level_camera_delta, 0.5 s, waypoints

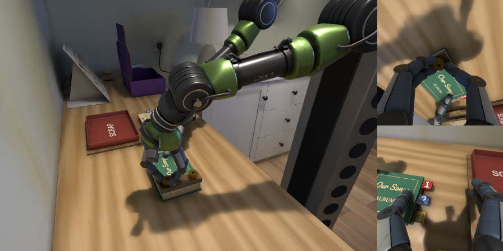R -98 371 588, -69 56 -45, -60 -9 80, 119, tips 0 -69 146, 12 68 147, -12 68 147. L -47 363 410, 7 100 -1, -98 8 20, 13, tips 0 15 144, 12 -16 146, -12 -13 145. Base. Camera 423, 1 47 88, 100 -2 0

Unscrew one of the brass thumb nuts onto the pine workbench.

R502510502505500502498t500503501i500500500m500500500 L499495501500573500509t500505500i500495501m500495501 B500500500
